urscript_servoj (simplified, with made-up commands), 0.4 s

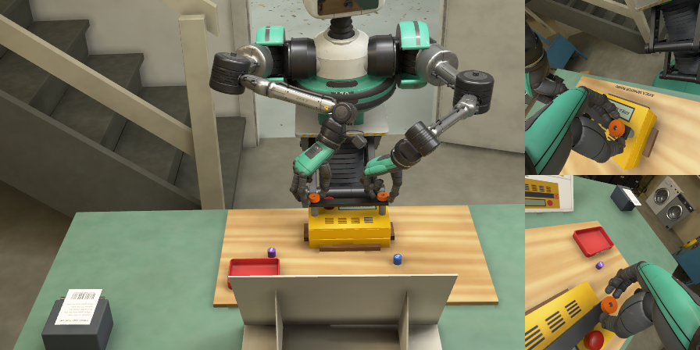R joints 116 20 -106 91 79 -103 129, 539 -84 130, 1 3 -100, 46 -89 -3, 30, tips 15 24 124, 24 69 125, 6 69 125, -10 40 66, -21 39 59. L joints 100 27 -86 62 126 -94 -89, 537 84 131, 1 -1 -100, 59 80 0, 30, tips 15 -24 124, 24 -69 126, 6 -69 125, -10 -40 66, -21 -39 59. Torso joints 231. Base. Camera 2077 -63 1151, -85 -8 -53, -6 100 -6
right: servoj([2.0328, 0.3466, -1.8466, 1.5824, 1.3864, -1.7948, 2.2530])
right: rq_move(175)
right: set_thumb([0.015, 0.024, 0.124])
right: set_index([0.024, 0.069, 0.125])
right: set_middle([0.006, 0.069, 0.125])
right: set_ring([-0.010, 0.040, 0.066])
right: set_little([-0.021, 0.039, 0.059])
left: servoj([1.7413, 0.4633, -1.5037, 1.0756, 2.2073, -1.6414, -1.5461])
left: rq_move(175)
left: set_thumb([0.015, -0.024, 0.124])
left: set_index([0.024, -0.069, 0.126])
left: set_middle([0.006, -0.069, 0.125])
left: set_ring([-0.010, -0.040, 0.066])
left: set_little([-0.021, -0.039, 0.059])
set_torso([0.231])
set_base([0.000, 0.000, 0.0000])

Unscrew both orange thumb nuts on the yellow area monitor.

right: servoj([2.0448, 0.2854, -1.8822, 1.4958, 1.4666, -1.8345, 2.3381])
left: servoj([1.7402, 0.3960, -1.5077, 0.9831, 2.2054, -1.7408, -1.6692])
left: set_thumb([0.015, -0.024, 0.125])
set_torso([0.233])
set_base([0.000, 0.000, 0.0001])
